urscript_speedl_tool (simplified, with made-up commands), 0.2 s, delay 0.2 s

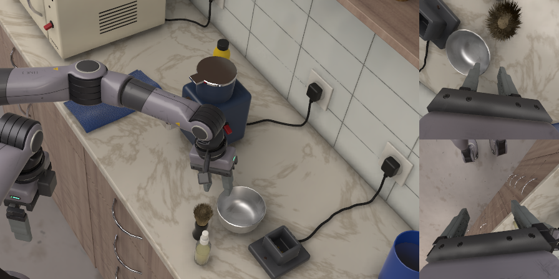R -232 987 650, 0 100 0, 19 0 98, 94. L 123 1193 877, 20 98 -6, -91 21 34, 41. Camera 1277, 7 76 65, 100 -9 0

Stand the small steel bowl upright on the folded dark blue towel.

right: speedl(in_tool([0.000, 0.000, 0.000, 0.00, 0.00, 0.00]), a=5)
right: rq_move(0)
left: speedl(in_tool([0.001, 0.001, 0.004, -0.01, -0.02, 0.01]), a=5)
left: rq_move(145)
